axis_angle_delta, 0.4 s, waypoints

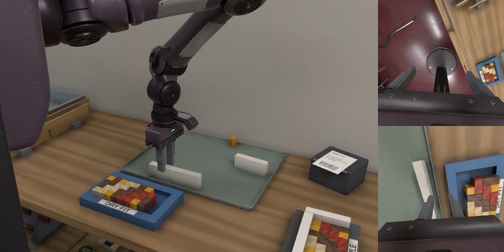R 213 -463 944, 1 -1 -100, -45 89 -1, 31. L 373 42 1257, 0 0 -100, 0 -100 0, 110. Base. Camera -606 -36 1470, 78 -48 -41, -52 -86 1

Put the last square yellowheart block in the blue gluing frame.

right position: 5.0 -13.2 -0.1; rotation: -0.45 -0.14 -0.88 17.7
left position: 0.1 -0.1 0.0
base: 0.0 0.0 0.0
